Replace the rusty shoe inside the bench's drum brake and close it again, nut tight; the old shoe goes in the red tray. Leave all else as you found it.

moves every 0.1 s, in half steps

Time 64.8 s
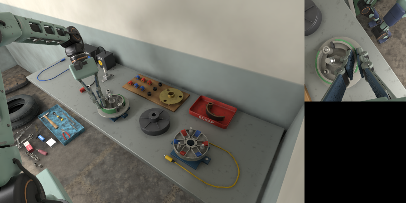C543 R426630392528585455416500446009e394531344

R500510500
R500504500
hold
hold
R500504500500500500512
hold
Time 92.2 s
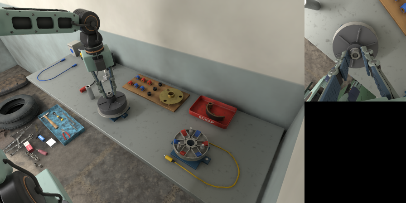C543 R437618398500600499593500538029e382525333

R502500499500472500500
R500500500501440502500
R500500500501414502500e525478491
R500500500500398500500
R500500500500394500500
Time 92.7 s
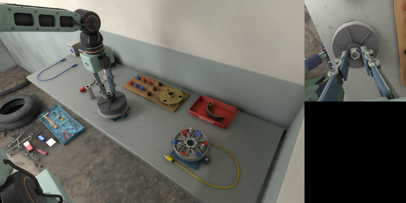C543 R437619398500600498557501582029e387521331

R501498502501392502500
R500498500501390502500e532474487
R500498500503392501500
R500500500503394501500
R500500500500394500500
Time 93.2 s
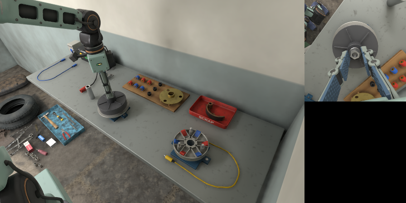C543 R437618398500600499460501592029e397514328

R500500500500390500500e528486492
R498498501501392502500
R500498500501392502500
R500498500501392502500
R500500500500390500500e526490493
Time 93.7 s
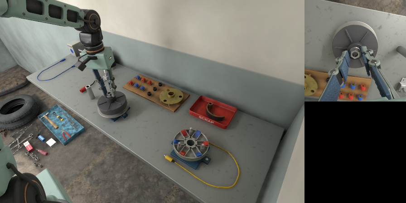C543 R437618398500600498401500514029e406510325

R500500500502392499500
R500500500503392501500
R500498500501394502500e523494495
R500500500500392500500
R498500501500394500500
